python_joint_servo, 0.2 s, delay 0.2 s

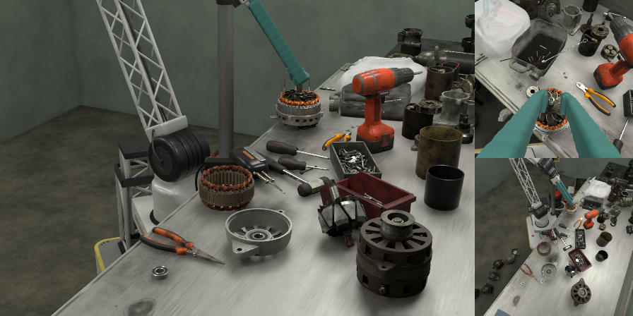R joints -30 -32 126 26 66 124, 261 305 161, 11 53 -84, 98 -19 1, 30. Torso joints 148. Camera 1947 -485 715, -86 31 -41, 34 94 0
arm.servo_j([-0.516, -0.557, 2.196, 0.461, 1.148, 2.161])
arm.gripper.move(0.030)
torso.move(0.148)

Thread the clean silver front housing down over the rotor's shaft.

arm.servo_j([-0.311, -0.521, 2.133, 0.513, 1.267, 1.989])
arm.gripper.move(0.070)
